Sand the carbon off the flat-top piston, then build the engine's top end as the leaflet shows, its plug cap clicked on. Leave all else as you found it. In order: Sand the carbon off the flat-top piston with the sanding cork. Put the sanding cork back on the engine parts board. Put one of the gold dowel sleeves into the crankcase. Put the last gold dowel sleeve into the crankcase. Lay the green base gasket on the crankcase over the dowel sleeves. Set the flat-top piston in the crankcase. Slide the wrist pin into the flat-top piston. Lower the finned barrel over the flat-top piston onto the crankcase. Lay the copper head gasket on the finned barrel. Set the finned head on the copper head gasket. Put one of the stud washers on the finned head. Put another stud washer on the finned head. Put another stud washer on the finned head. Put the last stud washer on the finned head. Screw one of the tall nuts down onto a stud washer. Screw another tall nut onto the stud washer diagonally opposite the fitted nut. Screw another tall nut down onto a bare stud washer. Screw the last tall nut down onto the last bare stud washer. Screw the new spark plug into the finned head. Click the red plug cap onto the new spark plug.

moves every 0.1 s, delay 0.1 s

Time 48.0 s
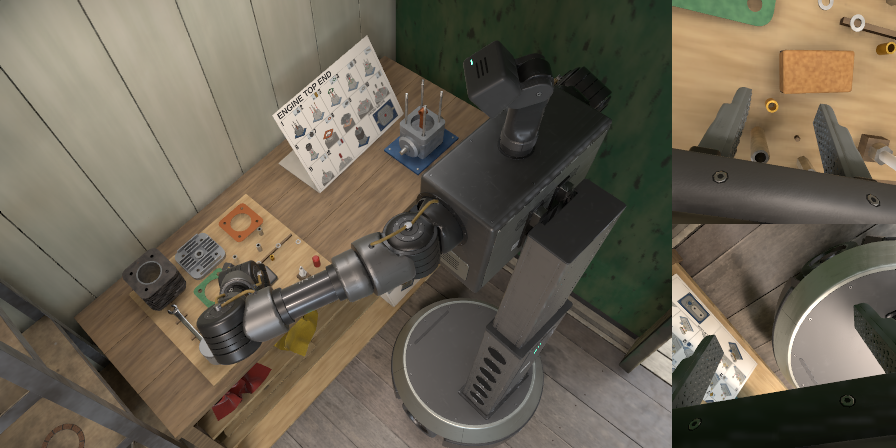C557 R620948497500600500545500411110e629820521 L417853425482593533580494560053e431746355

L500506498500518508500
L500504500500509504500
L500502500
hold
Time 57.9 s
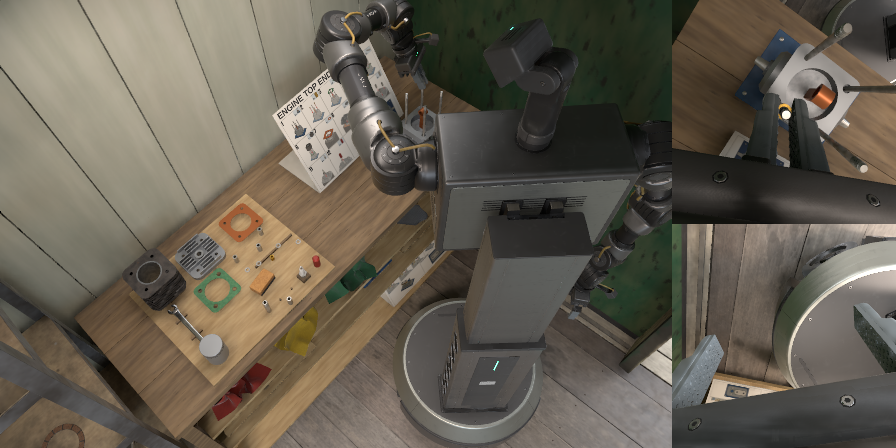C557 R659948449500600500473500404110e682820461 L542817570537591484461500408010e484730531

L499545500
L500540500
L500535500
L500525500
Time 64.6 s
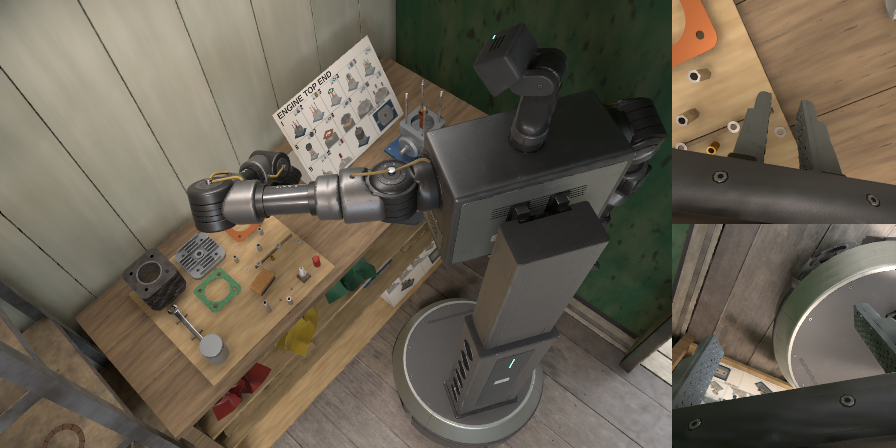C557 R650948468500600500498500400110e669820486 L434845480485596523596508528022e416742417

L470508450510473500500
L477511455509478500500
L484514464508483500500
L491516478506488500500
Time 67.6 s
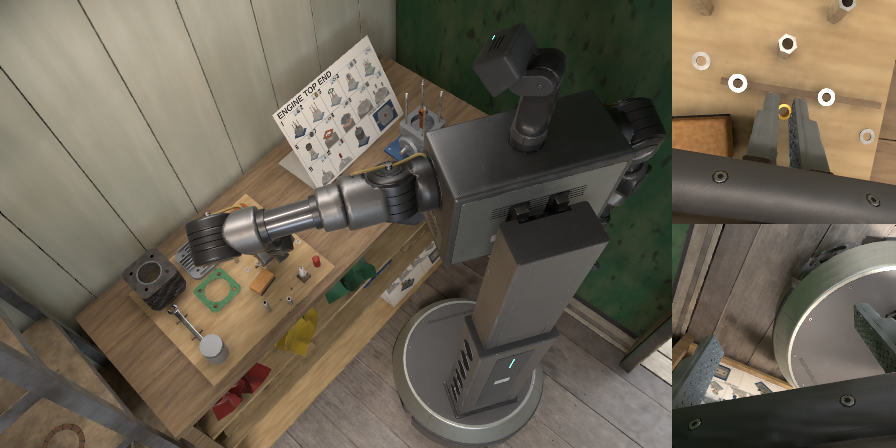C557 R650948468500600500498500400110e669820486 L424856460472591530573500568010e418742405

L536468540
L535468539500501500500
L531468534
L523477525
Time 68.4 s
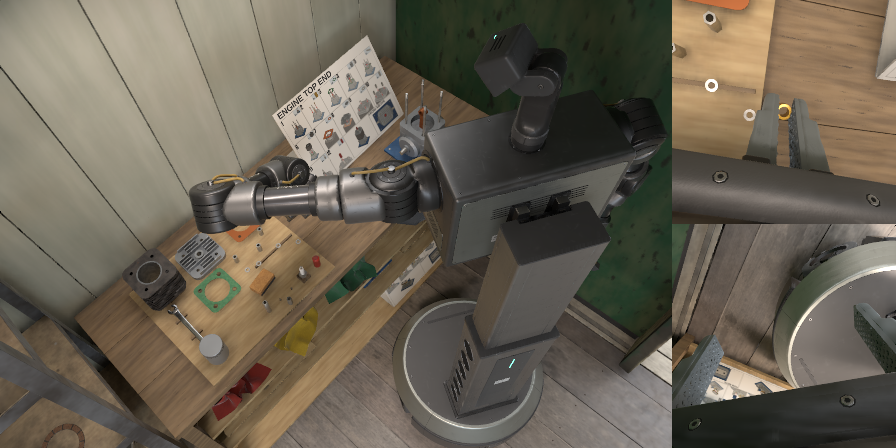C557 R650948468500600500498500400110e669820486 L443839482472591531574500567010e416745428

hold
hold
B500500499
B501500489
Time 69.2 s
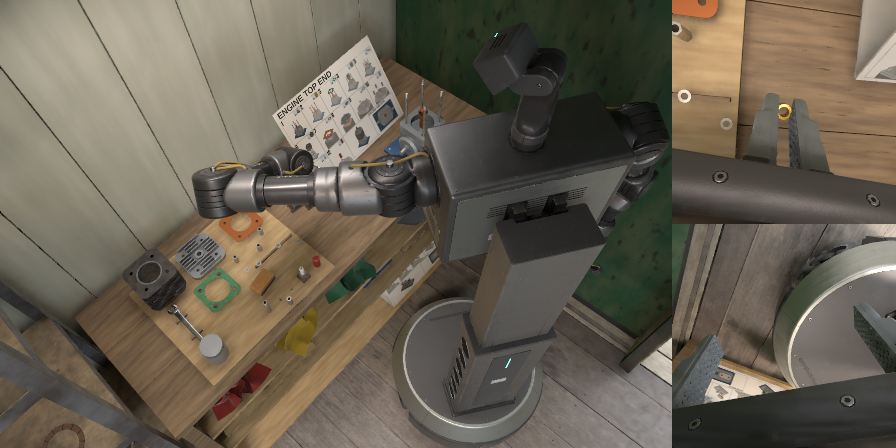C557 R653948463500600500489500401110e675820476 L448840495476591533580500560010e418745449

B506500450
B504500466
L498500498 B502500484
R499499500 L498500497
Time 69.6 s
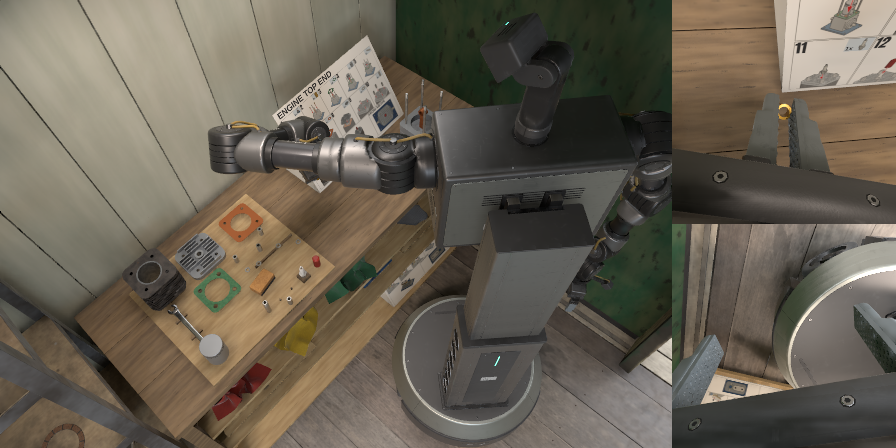C557 R658948455500600500476500403110e680820467 L459839514480591536587500549010e421745468

L498500498
hold
hold
L501500500
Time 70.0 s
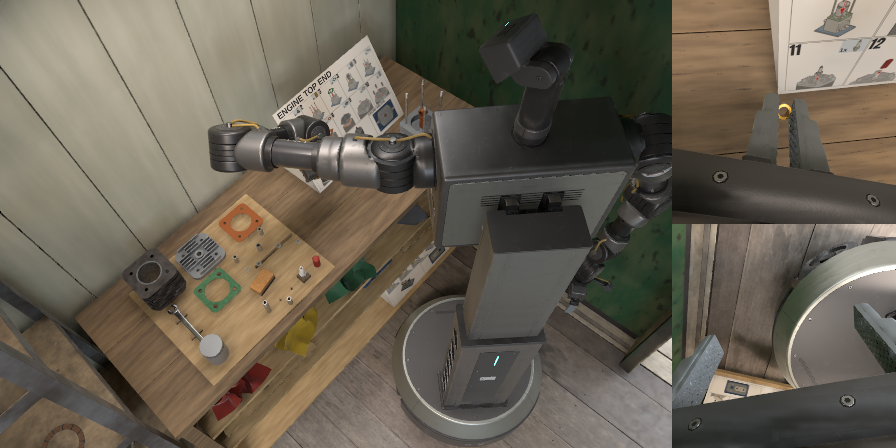C557 R658948455500600500476500403110e680820467 L458840513480591536587500549010e421745467

hold
hold
hold
hold
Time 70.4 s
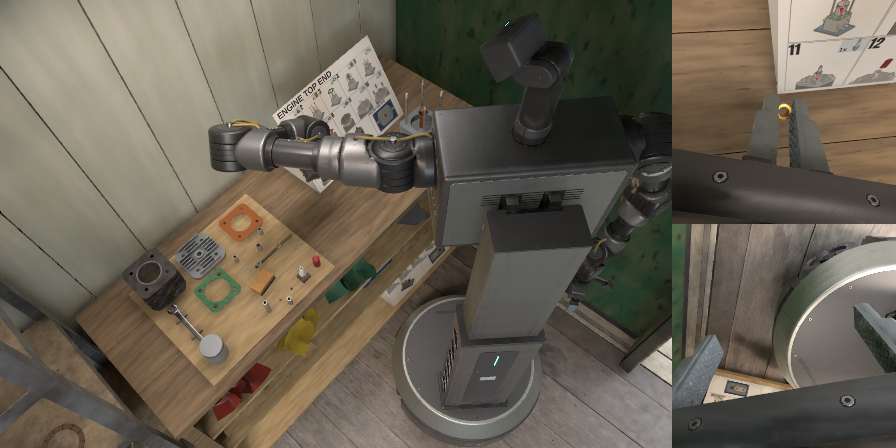C557 R658948455500600500476500403110e680820468 L459840513480591536587500549010e421745467

hold
L503490502
L507481505
L520476513
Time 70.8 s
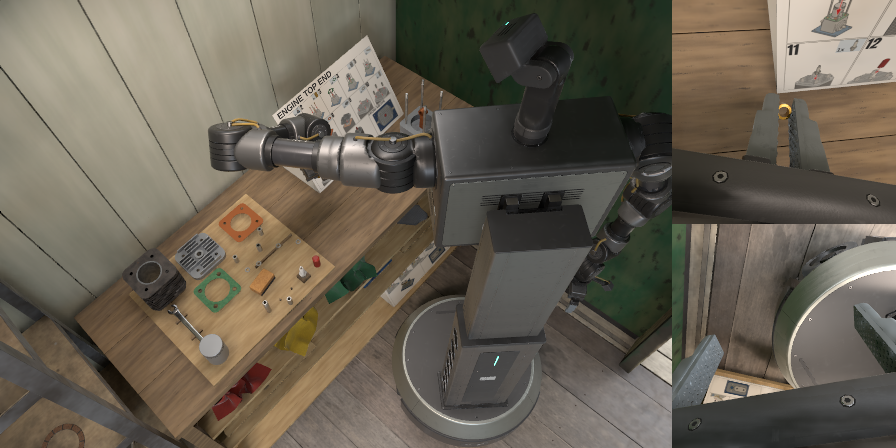C557 R658948455500600500476500403110e680820468 L459837514480591536587500549010e421744467

L534477522500501500500
L546480529e543480582
L551483531e557468590
L553483529e569460582
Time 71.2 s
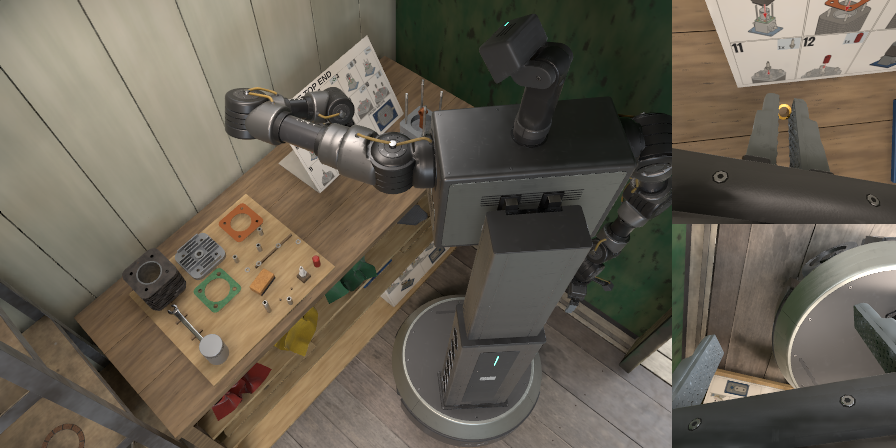C557 R658948455500600500476500403110e680820467 L476828525481591536588499548010e435736498

Re500500500 L554483525499501500500e572461567
L553480521e572461552
L554477520500501500500e567465540
L553476518e567463529
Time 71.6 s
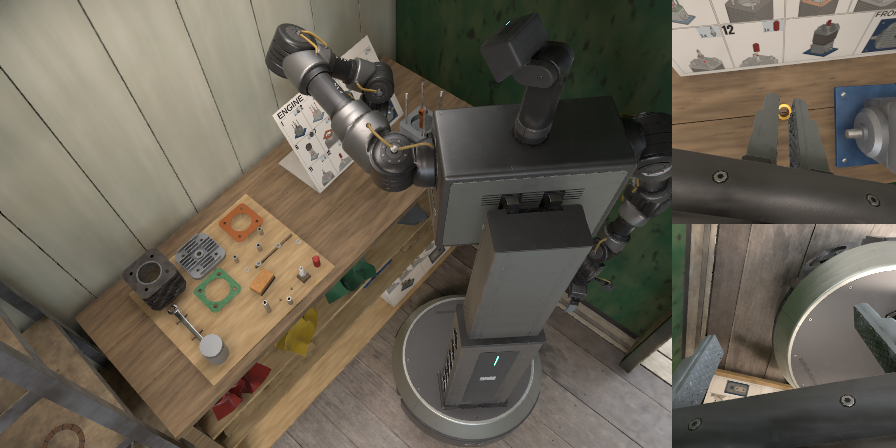C557 R658948455500600500476500403110e680820468 L494821534481591536588500548010e456724518

L553473517500501500500e564461520
L552471514e557463511
L553468512499501500500
L551468510
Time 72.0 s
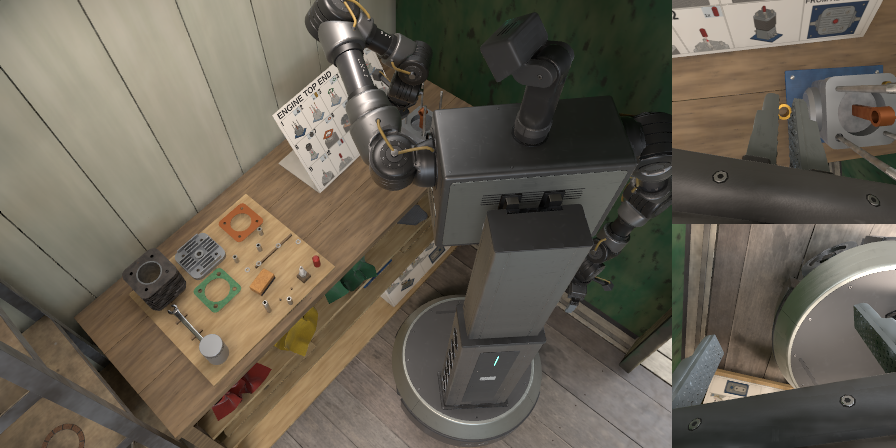C557 R658948455500600500476500403110e680820468 L518808542481591536588500547010e487706529

L550468508500501499500e549463494
L546476505e547468492
L540485503500501500500e540481494
L526500501
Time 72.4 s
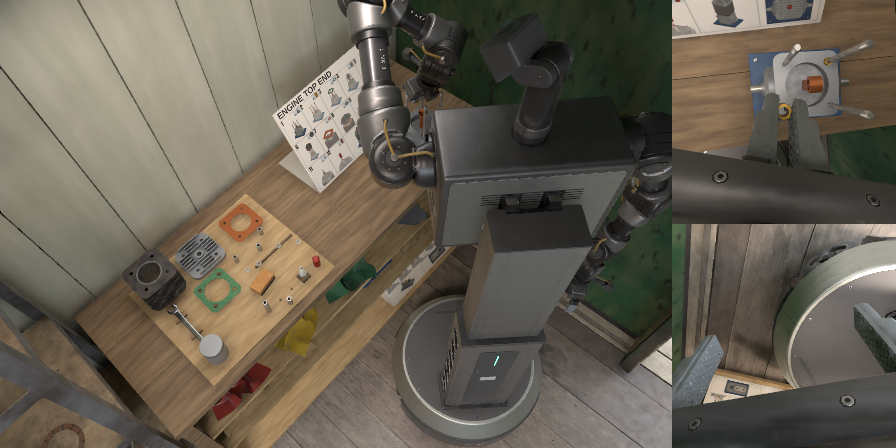C557 R658948455500600500476500403110e680820468 L537798545481591536589500546010e506694527

L512510501
L502511501
hold
hold
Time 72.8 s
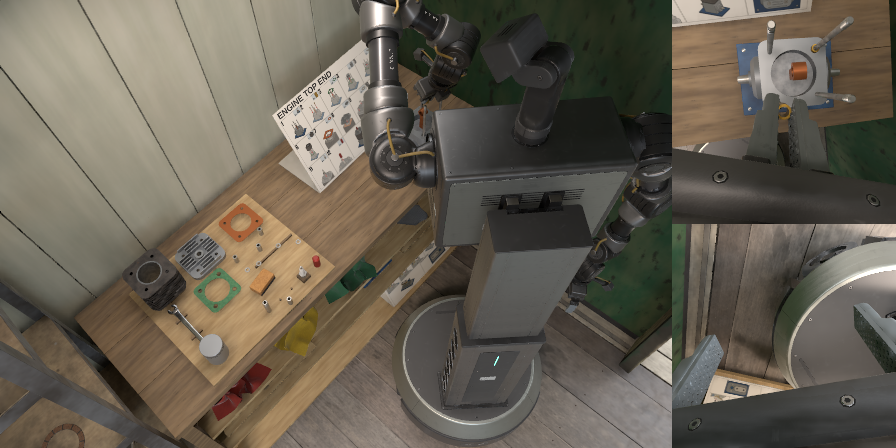C557 R658948455500600500476500403110e680820468 L540801546481591536589500546010e509697529

hold
hold
hold
hold
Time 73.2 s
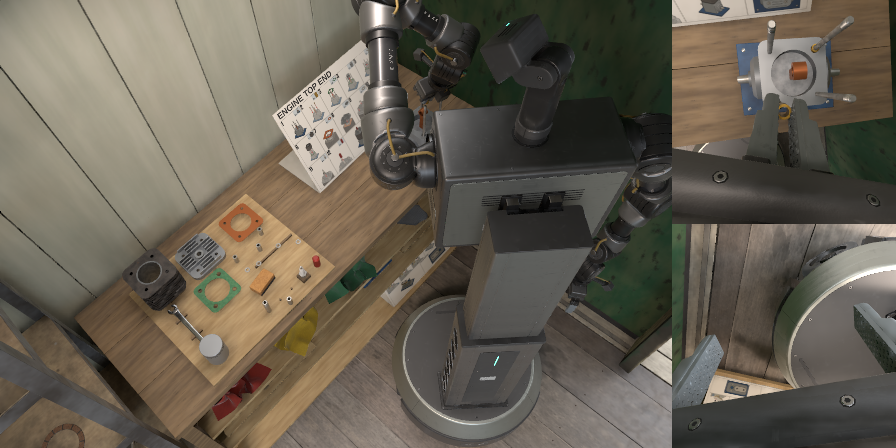C557 R658948455500600500476500403110e680820468 L541801546481591536589500545010e509697529

hold
hold
hold
L499505500
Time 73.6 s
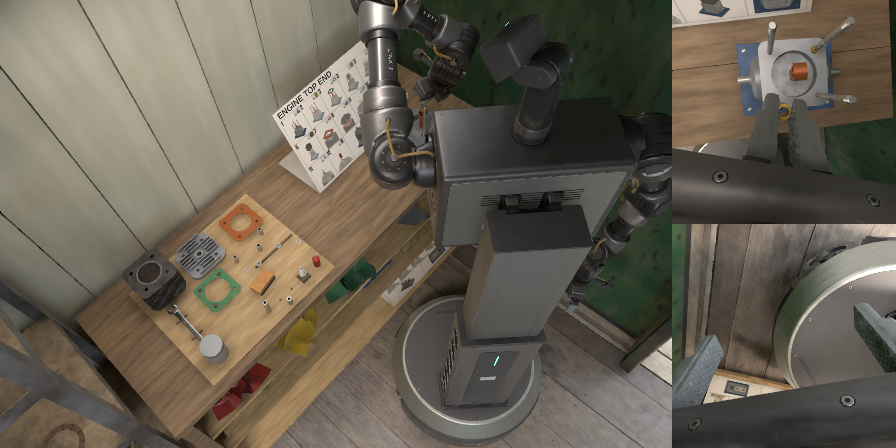C557 R658948455500600500476500403110e680820468 L540801546481591536589500545010e509697529

L497511500
L497512500
L499511500
L500514500
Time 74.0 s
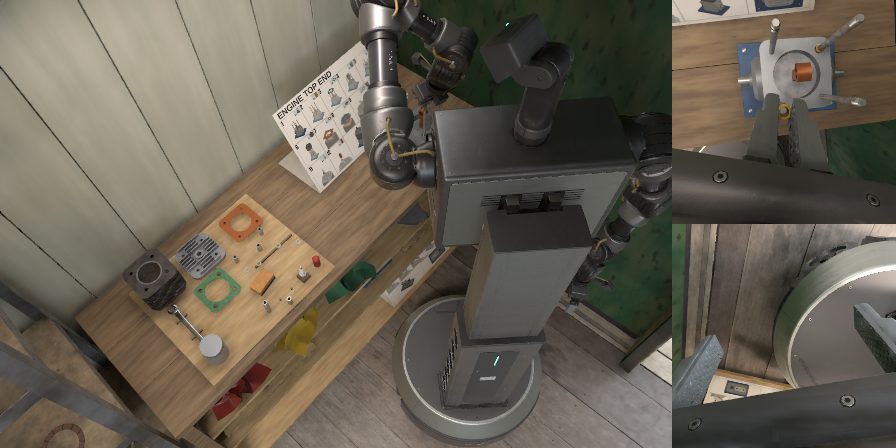C557 R658948455500600500476500403110e680820468 L540805546481591536589500545010e509700530

L500523500
L500533500
L500540500
L500544500e511537509
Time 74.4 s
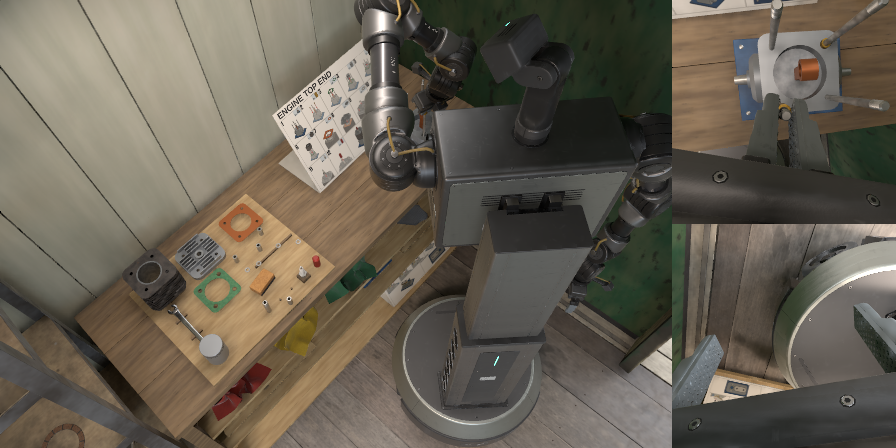C557 R658948455500600500476500403110e680820468 L540817546481591536589500545010e511712534

L499544500
L500540500
L500535500
L500525500
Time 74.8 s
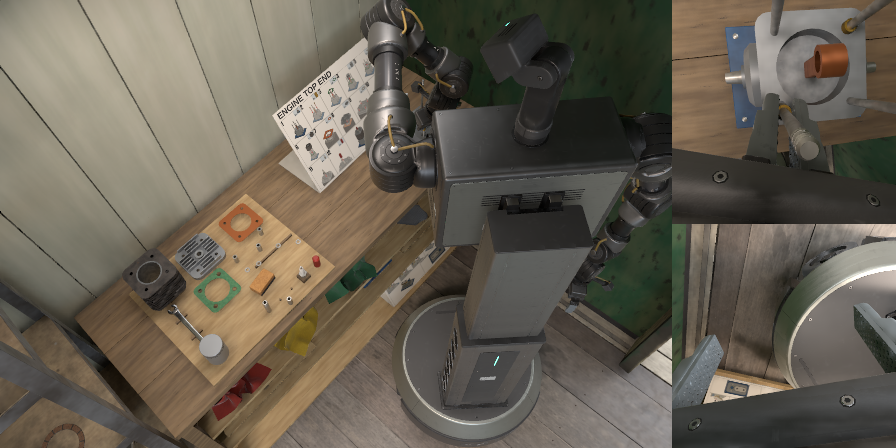C557 R658948455500600500476500403110e680820468 L540834546481591536589501545010e514726537

L499516499e498519502
Le495511501
L500502500
hold
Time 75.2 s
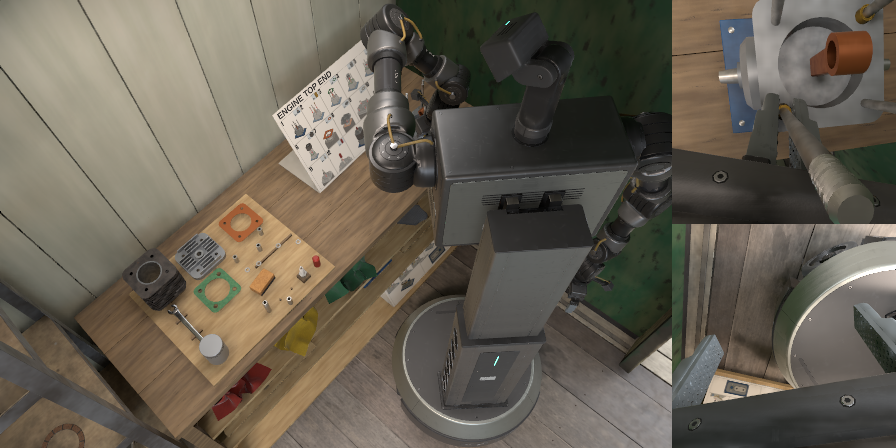C557 R658948455500600500476500403110e680820467 L540838546482591536589500545010e513731537

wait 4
L500499499
hold
hold
hold
L500500500500500500512
hold
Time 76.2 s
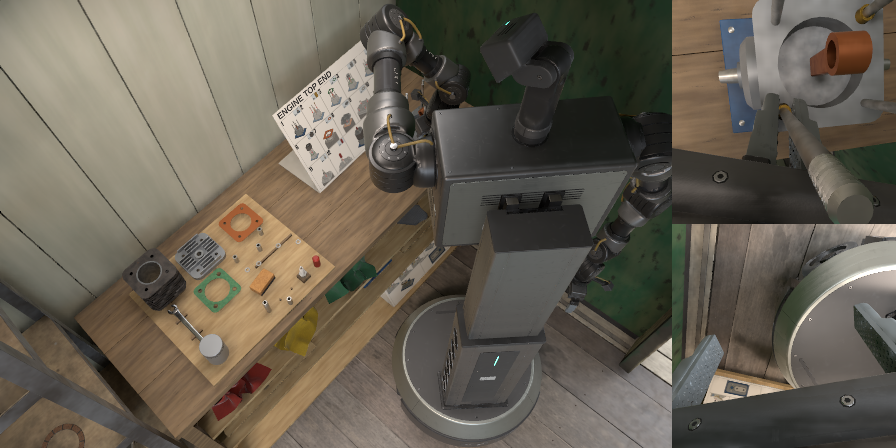C557 R658948455500600500476500403110e680820468 L540838546481591536589500545010e513731537

hold
hold
L500494500
L500483500
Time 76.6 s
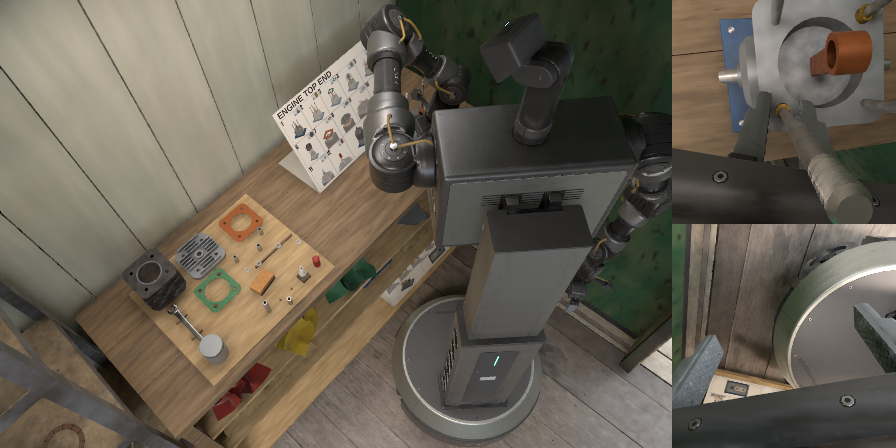C557 R658948455500600500476500403110e680820468 L540837546481591536589500545022e513730537

L500468500
L500453499
L500442499e495447490
L500436500
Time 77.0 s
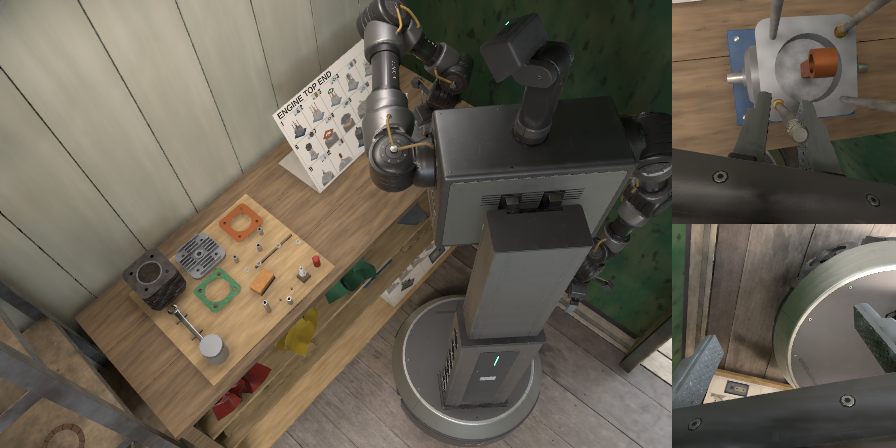C557 R658948455500600500476500403110e680820468 L540820546482591536589500545022e511715535

L496437499
L488438497498500500500
L472451494497500499500
L453470491496501498500e441473479
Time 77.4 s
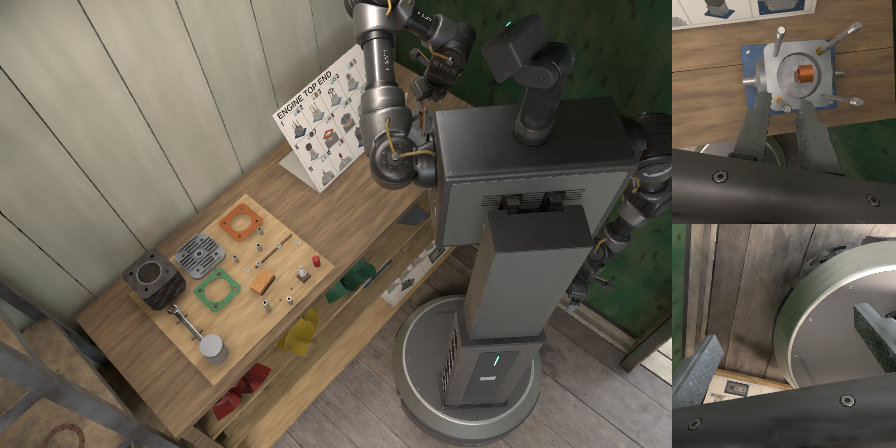C557 R658948455500600500476500403110e680820468 L535795544482592535589500545022e500694527

L440491488496501498500e432492482
L437507487496500498500e429507483
L439519487495500499500
L441525487495501499500
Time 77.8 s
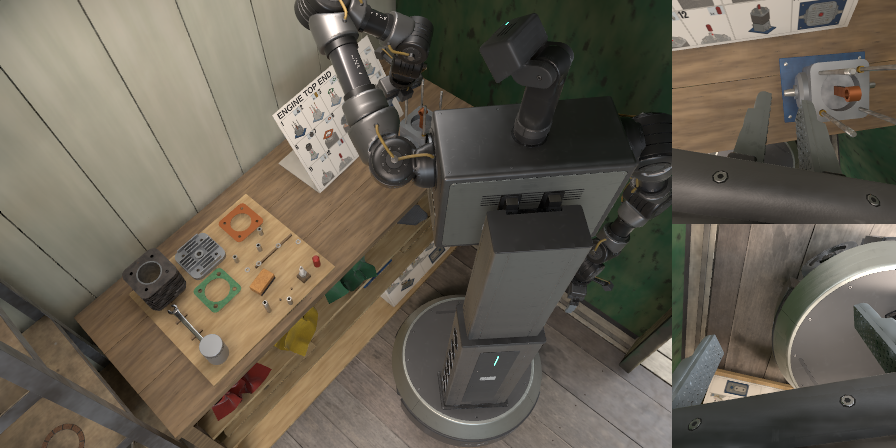C557 R657948455500600500476500403110e680820468 L511796538485594529590500544022e472696518

L444529488495501499500
L446533488496500498500
L448537488496500498500
L450540489496500499500e447547465
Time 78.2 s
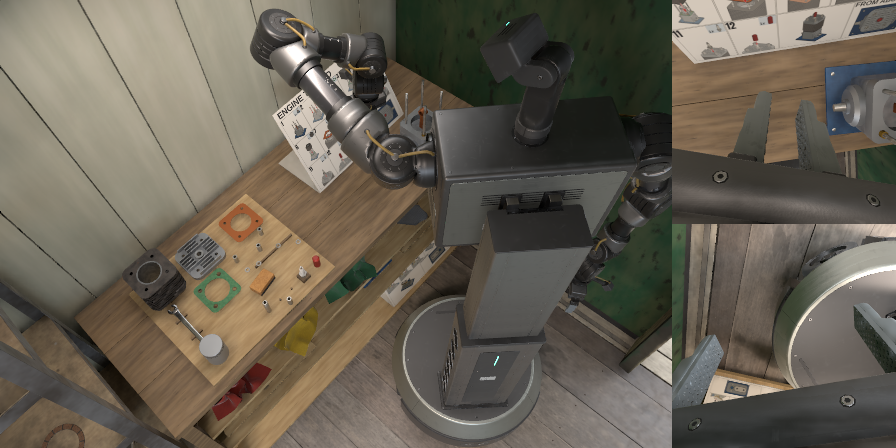C557 R658948455500600500476500403110e680820468 L489809533489597523590500544022e446711506

L454542490496501499500e455546464
L462540491e465545467
L472533493498500499500
L483526496
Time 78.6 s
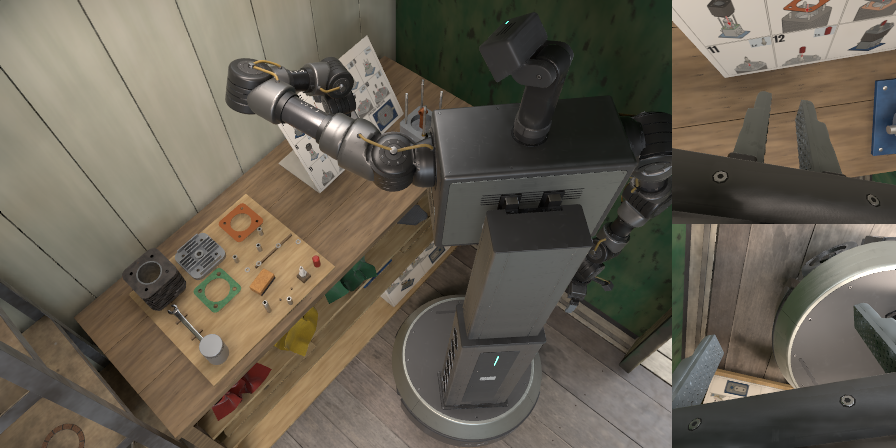C557 R658948455500600500476500403110e679819467 L472826528490598519590501543022e431729492

L493515499e494515492
L498507500e498509498
hold
hold
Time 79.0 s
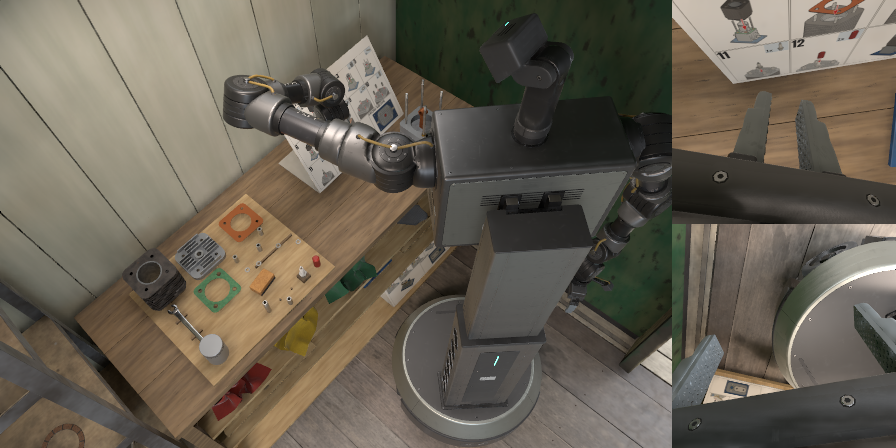C557 R658948455500600500476500403110e680820468 L470830528490598519590501543022e430732490

hold
B500500501
B499500509
B498500524
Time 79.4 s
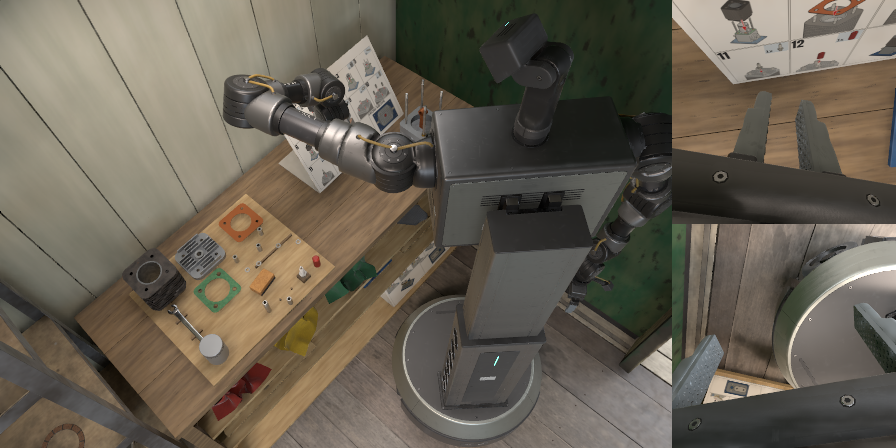C557 R657948455500600500477500403110e680820468 L470830527490598519590501544022e430732489

L499500498 B497500542
B496500557
R499499500 B495500565
L499500499 B495500570
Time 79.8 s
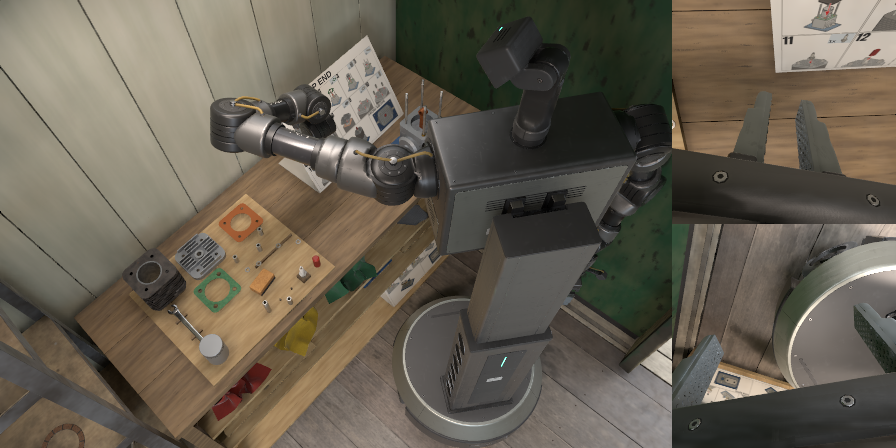C557 R652948465500600500492500400110e672820482 L456830508488598517582501557022e422732464

R500500501 B495500568
L501499500 B495500563
B496500552
B497500539
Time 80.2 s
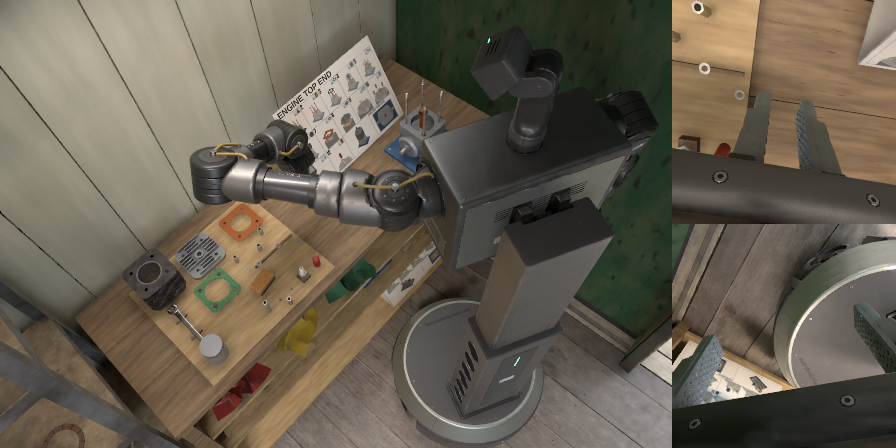C557 R644948477500600500510500401110e661820496 L443830482485598514570500571022e418732432

R500500499 L501500501 B498500521
L501500502
R501501499 L502500503
L501500502
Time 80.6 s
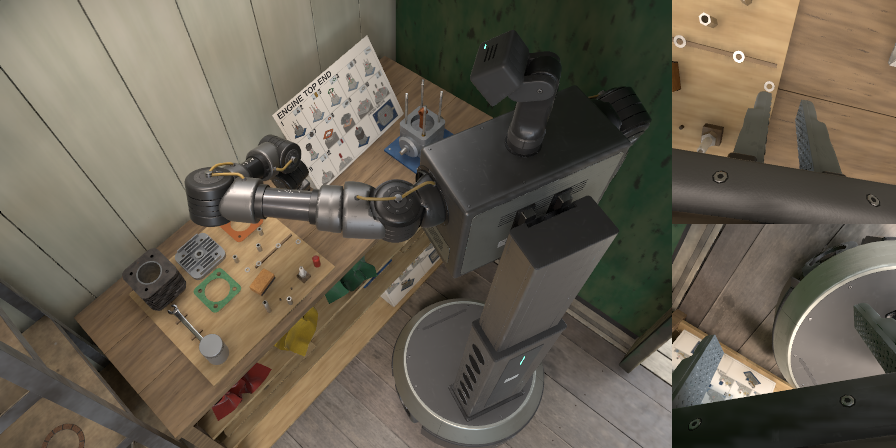C557 R642948478500600500514500401110e658820499 L441830476484598514568500574022e418732426

hold
R500499500
hold
hold
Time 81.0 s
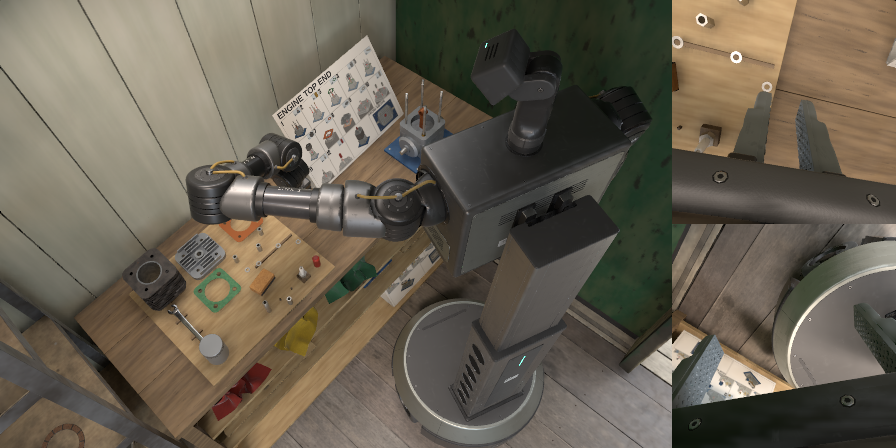C557 R642948478500600500514500401110e658820499 L441830477484598514568500574022e418732426

hold
L496491499500500500540
L488485496499500499540
L472494489498500498540
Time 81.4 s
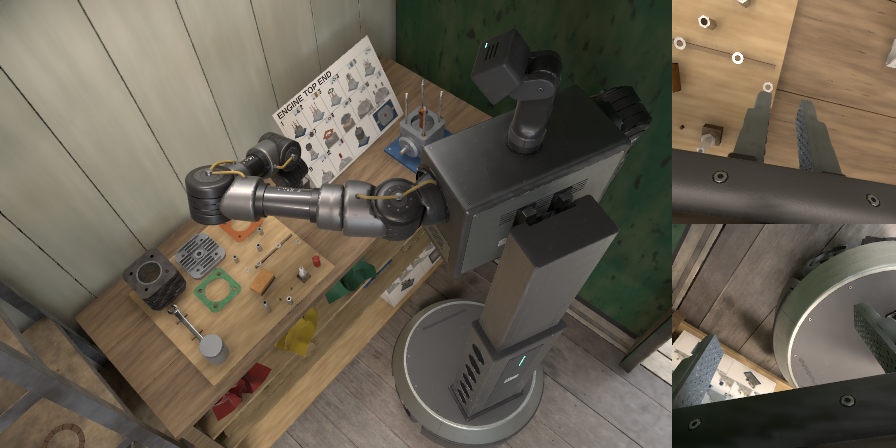C557 R642948478500600500514500401110e658820499 L439827476485598513568501573023e417731423

L458510482498500497540
L450523477497501497540
L448528474497501497540
L448528472497501497540
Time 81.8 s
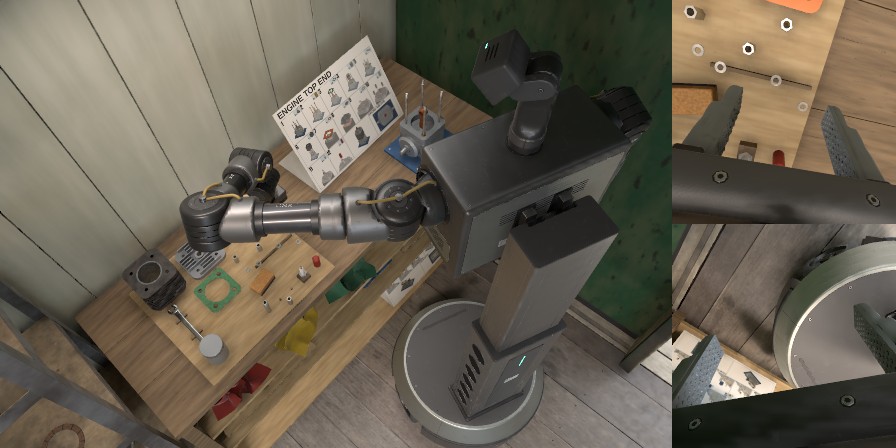C557 R642948478500600500514500401110e658820499 L421834467490599510568500573081e417735408

L449526470497500497529
L450522467496500497500
L451519464496501497500
L452515460497501497500
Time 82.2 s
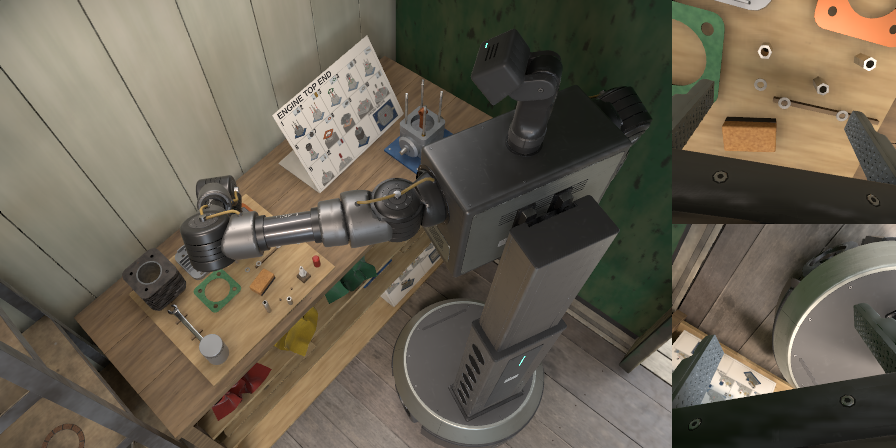C557 R642948478500600500514500401110e658820499 L401843453495600505569500572110e417739401

L454512457497501497500
L462513459497500498500
L473518466498500498500
L485520479
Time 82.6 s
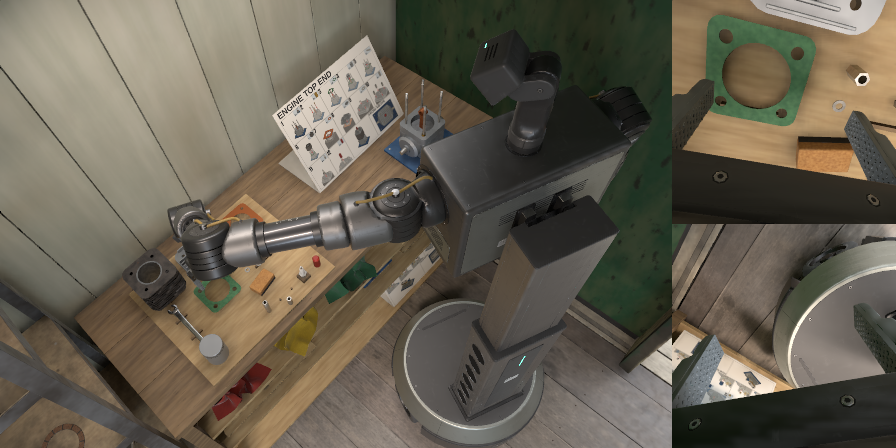C557 R642948478500600500514500401110e658820499 L385850436500600501569499572110e418742399

L494519492499501500500
L499512499
hold
hold
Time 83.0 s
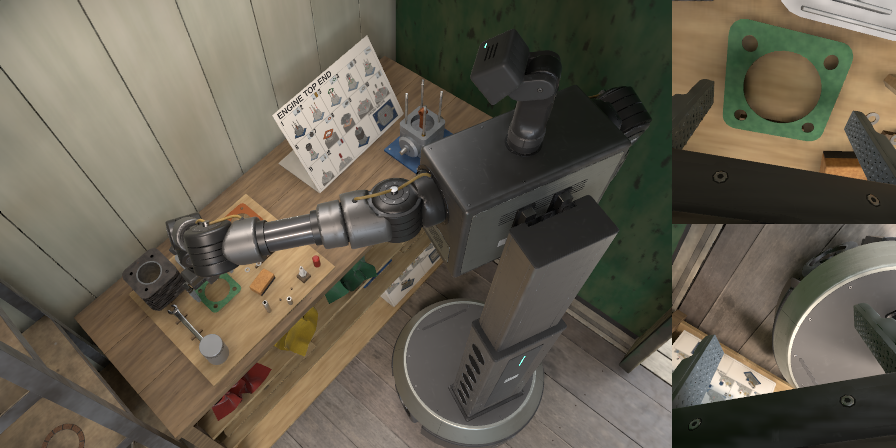C557 R642948478500600500514500401110e658820499 L384855434500600500570500571110e418744401

hold
hold
L500507500
L499514500
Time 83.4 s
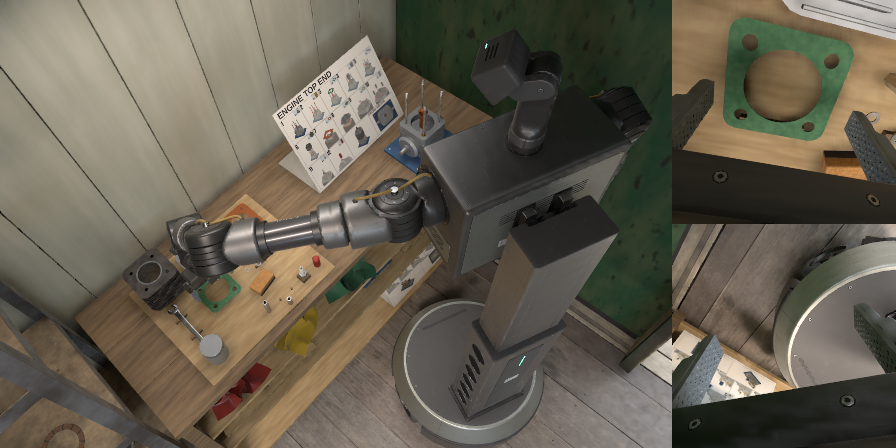C557 R642948478500600500514500401110e658820499 L384856433500600500570500572110e418744401

L499518500
L499516500500499500500e501513506
L500513500
L501509499
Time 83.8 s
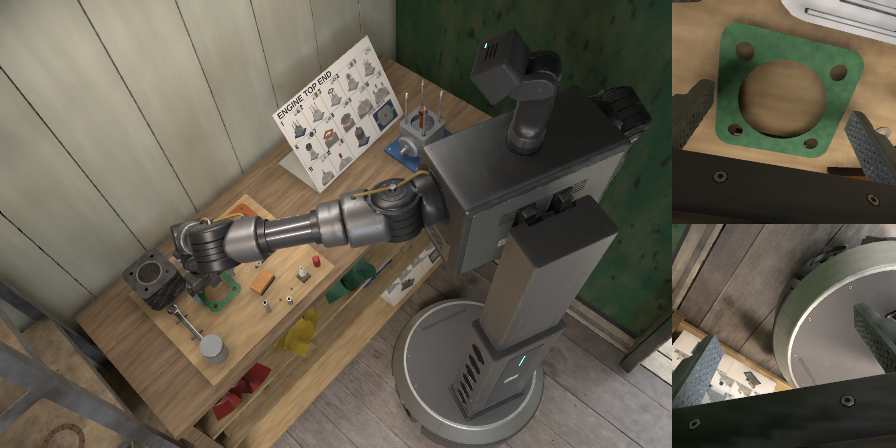C557 R642948478500600500514500401110e658820499 L384863433500600500569500572110e418749404

L500505500
hold
hold
hold
L501499500500500500494
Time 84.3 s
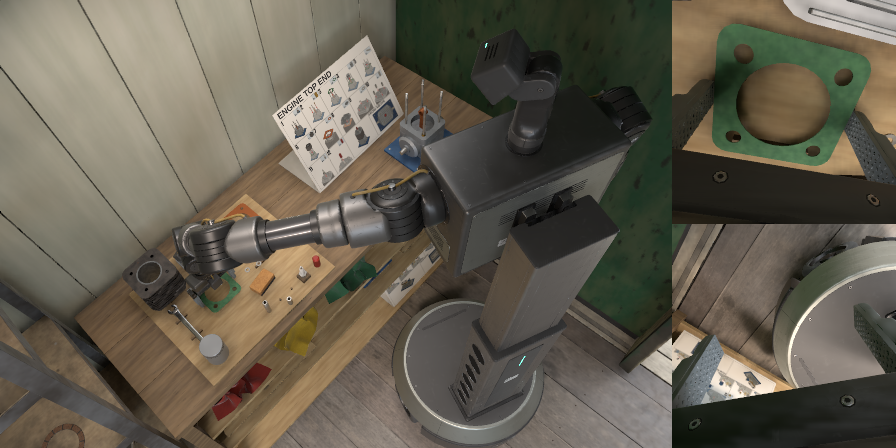C557 R642948478500600500514500401110e658820499 L384864433500600500569500572110e418750405

hold
hold
hold
L500494500
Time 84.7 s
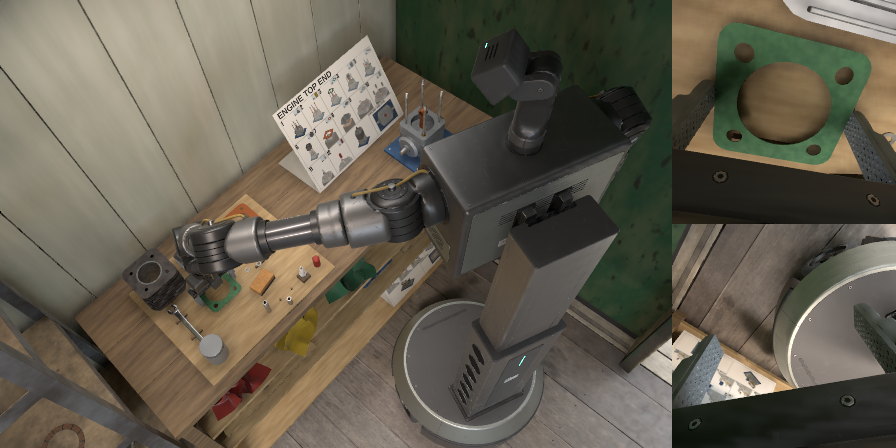C557 R642948478500600500514500401110e658820499 L384864433500600500569500572107e418750405

L500484500
L505472505
L514461514
L524456524
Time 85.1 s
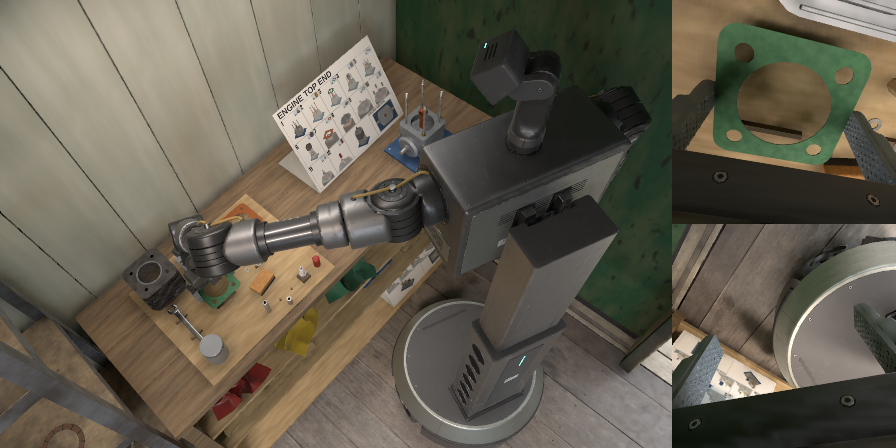C557 R642948478500600500514500401110e658820499 L386854436500600501569500572107e418744400

L531457532
L536461536
L538464539
L539466540
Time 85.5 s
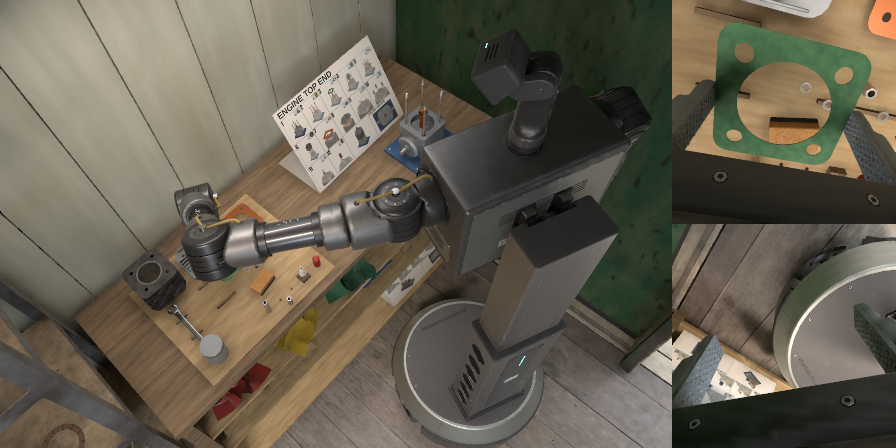C557 R642948478500600500514500401110e658820499 L399837450499600501569500572107e418739399

L539467540
Re500501500 L539467540e499488529
L539467540e499485533
L539467540e502479538
